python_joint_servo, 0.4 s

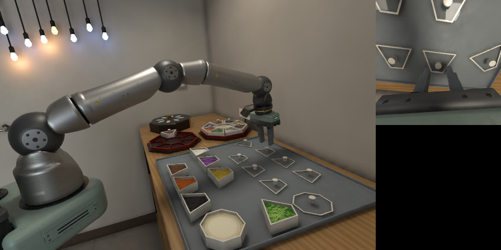R joints 29 70 -14 40 15 66 -10, 659 -406 878, 8 -4 -100, 48 88 0, 34. Torso joints 538. Camera -183 -610 1208, 80 54 -26, 53 -84 -12
arm.servo_j([0.500, 1.221, -0.250, 0.704, 0.263, 1.149, -0.171])
arm.gripper.move(0.034)
torso.move(0.538)

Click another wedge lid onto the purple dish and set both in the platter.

arm.servo_j([0.500, 1.252, -0.242, 0.717, 0.264, 1.104, -0.183])
